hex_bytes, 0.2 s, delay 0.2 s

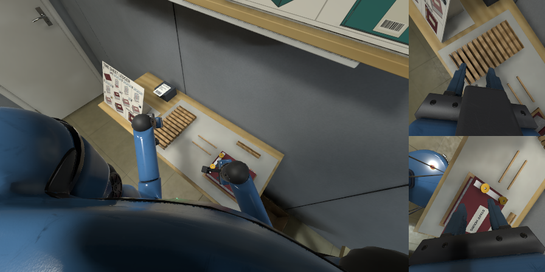R 70 695 216, -15 94 30, -9 -32 94, 44. L -254 666 465, -8 82 57, 99 0 14, 44. Base. Head 17 60. Camera 886, 0 86 50, 100 0 0

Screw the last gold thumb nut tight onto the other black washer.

done
